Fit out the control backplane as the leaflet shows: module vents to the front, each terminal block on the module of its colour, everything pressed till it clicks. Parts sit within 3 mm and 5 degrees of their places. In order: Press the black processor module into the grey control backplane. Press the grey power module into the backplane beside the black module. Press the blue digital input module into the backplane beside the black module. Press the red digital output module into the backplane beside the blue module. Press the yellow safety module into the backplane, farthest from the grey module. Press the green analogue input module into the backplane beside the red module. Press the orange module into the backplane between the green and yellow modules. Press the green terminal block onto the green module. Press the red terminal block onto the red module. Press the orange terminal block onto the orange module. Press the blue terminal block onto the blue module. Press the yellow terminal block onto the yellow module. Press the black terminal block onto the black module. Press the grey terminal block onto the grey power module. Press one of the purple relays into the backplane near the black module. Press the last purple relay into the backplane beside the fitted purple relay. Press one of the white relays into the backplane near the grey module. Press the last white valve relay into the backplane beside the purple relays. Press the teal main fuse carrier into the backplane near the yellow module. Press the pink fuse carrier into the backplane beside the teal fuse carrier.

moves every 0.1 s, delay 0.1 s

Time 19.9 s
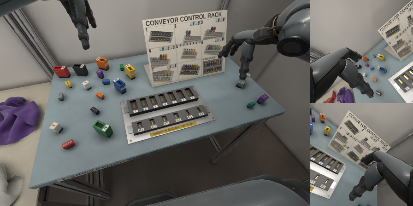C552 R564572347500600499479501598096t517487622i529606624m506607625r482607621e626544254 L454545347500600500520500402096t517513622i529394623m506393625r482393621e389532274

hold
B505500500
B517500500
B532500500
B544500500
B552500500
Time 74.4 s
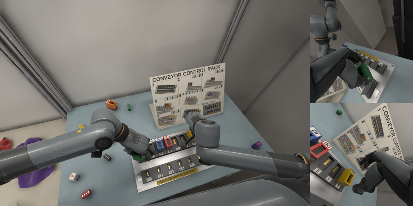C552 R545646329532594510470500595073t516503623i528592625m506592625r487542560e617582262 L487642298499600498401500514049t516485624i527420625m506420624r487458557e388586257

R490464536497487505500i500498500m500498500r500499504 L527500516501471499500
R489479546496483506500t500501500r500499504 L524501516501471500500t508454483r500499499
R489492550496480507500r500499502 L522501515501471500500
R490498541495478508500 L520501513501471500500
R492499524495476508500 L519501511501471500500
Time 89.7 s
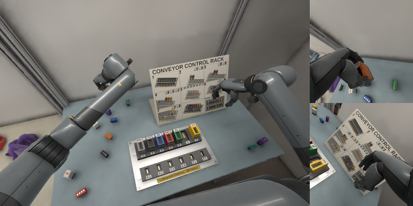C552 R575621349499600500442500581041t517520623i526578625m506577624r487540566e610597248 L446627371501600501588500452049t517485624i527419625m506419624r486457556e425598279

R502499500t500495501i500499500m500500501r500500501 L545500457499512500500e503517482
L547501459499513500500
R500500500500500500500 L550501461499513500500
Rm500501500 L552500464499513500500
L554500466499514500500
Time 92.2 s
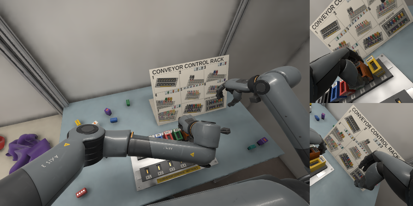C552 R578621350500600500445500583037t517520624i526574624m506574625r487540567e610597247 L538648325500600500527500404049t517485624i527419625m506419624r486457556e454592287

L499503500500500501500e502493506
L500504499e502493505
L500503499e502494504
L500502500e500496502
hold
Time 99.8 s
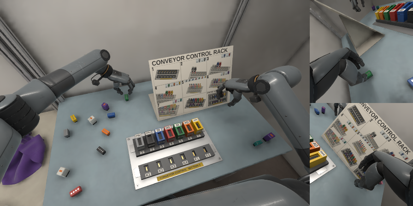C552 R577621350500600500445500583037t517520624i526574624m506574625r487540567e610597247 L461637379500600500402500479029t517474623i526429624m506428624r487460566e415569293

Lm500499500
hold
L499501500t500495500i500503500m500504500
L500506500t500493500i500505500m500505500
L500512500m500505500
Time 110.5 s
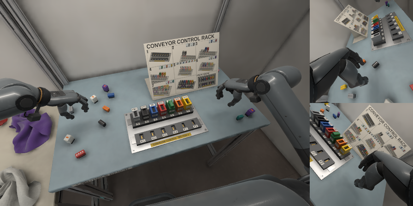C552 R578621349500600500445500583037t517520624i526574624m506574625r487540567e610597246 L420621334500600500431500427039t516481623i526426624m506426625r487460566e373542238

hold
hold
hold
R490502498
R478503493
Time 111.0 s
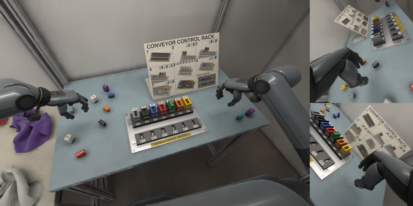C552 R577621349500600500445500583037t517520624i526574624m506574625r487540567e610597247 L420621334500600500431500427039t516481623i526426624m506426625r487460566e372542238

R465504488
R455504485
R447506484
R443507483
R442507482
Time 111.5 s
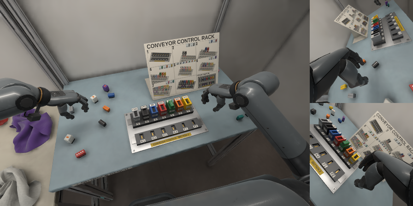C552 R557623343500600500445500583037t517520624i526574624m506574625r487540567e607600246 L420621334500600500431500427039t516481623i526426624m506426625r487460566e372543239

R442507481
R442506482
R442506482e477518516
R442507482
R442507482
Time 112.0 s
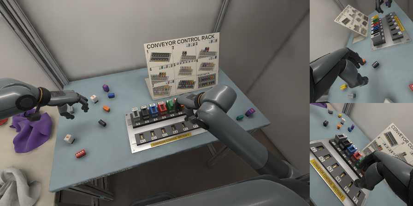C552 R526627333500600500445500583037t517520624i526574624m506574625r487540567e599608253 L420621334500600500431500427039t516481623i526426624m506426625r487460566e372542239

R442507482
R442507482
R443507482
R442507481
R442507482
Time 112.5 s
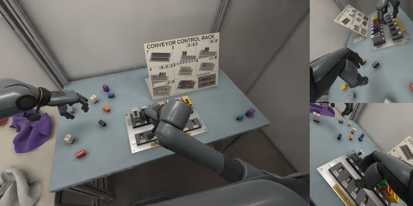C552 R494631323500600500445501583037t517520624i526574624m506574625r487540567e580617263 L420621334500600500431500427039t516481623i526426624m506426625r487460566e372543239

R443507482
R442506482
R442506482e461497524
R441506482500500501500e467487542
R443507483e465483540
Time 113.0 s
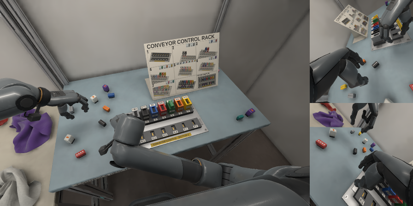C552 R459634312501600500444501583037t517520624i526574624m506574625r487540567e553618277 L420621334500600500431500427039t516481623i526426624m506426625r487460566e373543239

R444507483e457487520
R444506483e452490506
R446505483e456484511
R452504485e462477519
R466503490e472477518
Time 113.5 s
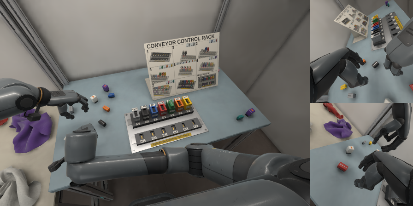C552 R431637303501600500444501583037t517520624i526574624m506574625r487540567e533611284 L420621334500600500431500427039t516481623i526426624m506426625r487460566e373542239

R479502495e483483512
R490501498e492491507
R498500499500500501500
hold
hold
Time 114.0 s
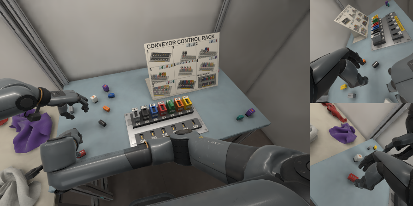C552 R420639299501600500444500583037t517520624i526574624m506574625r487540567e524604290 L420621334500600500431500427039t516481623i526426624m506426625r487460566e373543239

hold
hold
hold
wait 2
R500506498t500505500i500496500m500495500e500497505
R499512496e500493509
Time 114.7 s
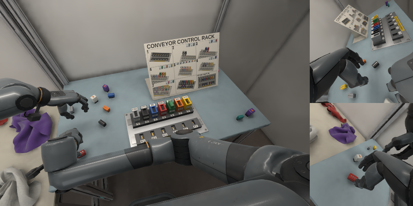C552 R420639299500600500444500583037t517520624i526573625m506574625r487540567e524604290 L420621334500600500431500427039t516481623i526426624m506426625r487460566e373542239

R499516496t500505500i500495500m500495500e500492510
R499517496t500505500i500496500m500495500e500492509
R500515498i500496500m500495500e500494507
R500510500t500504500i500496500m500495500e500495506
Rt500504500i500495500m500495500
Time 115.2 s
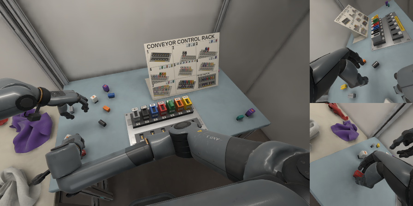C552 R420648298501600500444500583020t517528624i525566625m506565625r487540567e524600295 L420621334500600500431500427039t516481623i526426624m506426625r487460566e373542239

R500501500t500504500i500495500m500495500
Rt500505500i500495500m500495500
Rt500501500i500499500m500499500
Rt501517494i499493497m500492496r500500499
Rt504533485i499485494m500485492r500500497
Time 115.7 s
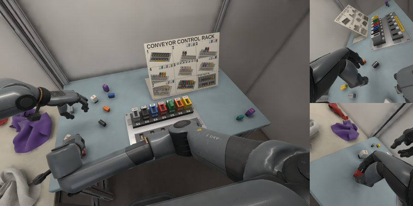C552 R420648298500600500444500583015t517530624i525562625m506561625r487540567e523600295 L420621334500600500431500427039t516481623i526426624m506426625r487460566e373542239

Rt506543476i498478490m500479488
Rt506541477r500500497
Ri498477490m500478488r500500497
Rt506540478r500500497
R501498500r500500497 L499500500
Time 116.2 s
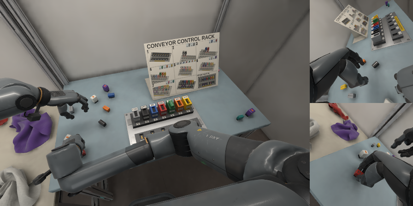C552 R420648298501600500444500583011t517534623i525562624m506561625r487540562e524600295 L420621334500600500431500427039t516481623i526426624m506426625r487460566e373542239

R500490500e499492508 L493500499
R500480501r500501497e498483516 L485500497
R501466504500498500500e499473524 L475500495
R504456509500496500500e503474525 L467500494
R509455520500492500500r500501498e514479524 L465500494
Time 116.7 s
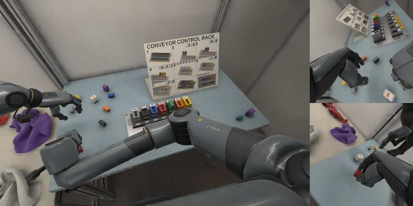C552 R421634300500600500442500581011t517534623i525562624m506561625r487541558e524590304 L409621332500600500431500427039t516481623i526426624m506426625r487460566e372540235

R515460531500487500500e526481525 L468500495
R521474543500482500500e537484524 L476500497499500500500
R526488550500479500500e543491518 L485500498
R529497551500478500500e545492513 L493500499
R532499549500477500500
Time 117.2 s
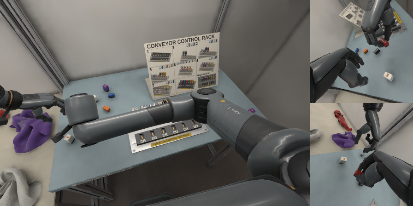C552 R430623319500600501421500561011t517534623i525562624m506561625r487542556e539584314 L398621330500600500431500427039t516481623i526426624m506426625r487460566e372539233

R538499544500477500500
R544499537500478500500
R550500531501479500500
R553500525500479500500
R556500518500480500500
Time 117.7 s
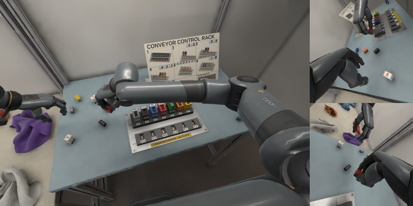C552 R453623340499600502403499523011t517534623i525562624m506561625r487542556e564576318 L398621330500600500431500427039t516481623i526426624m506426625r487460566e372539233

R557500512500481500500
R558500508500482499500
R559500506499483499500
R559501505499484499500
R558502504499484499500
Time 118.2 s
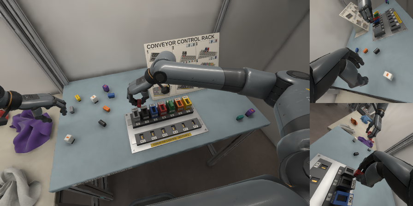C552 R484623347498600502401498489011t517534623i525562624m506561625r487542556e587567313 L398621330500600500431500427039t516481623i526426624m506426625r487460566e372539233

R553504503499485499500
R546507503499487499500
R531510502499491499500
R516512501499495499500
R507509501 L499500500
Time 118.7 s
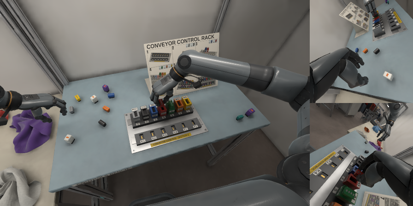C552 R507626349497600501405497468011t517534623i525562624m506561625r487542556e599564305 L398621330500600500431500427039t516481623i526426624m506426625r487460566e372539233

R502503500499499498500
Re499497502
R500500499
hold
hold
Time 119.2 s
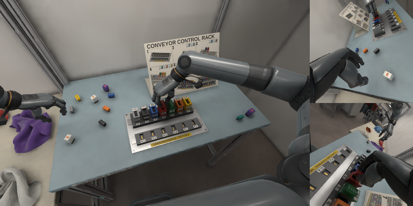C552 R508627349498600501406499466011t517534623i525562624m506561625r487542556e599564305 L398621330500600500431500427039t516481623i526426624m506426625r487460566e372539233

hold
R500502501500500501500
R501504502500500502500
R501505501
R501505500
R500505500
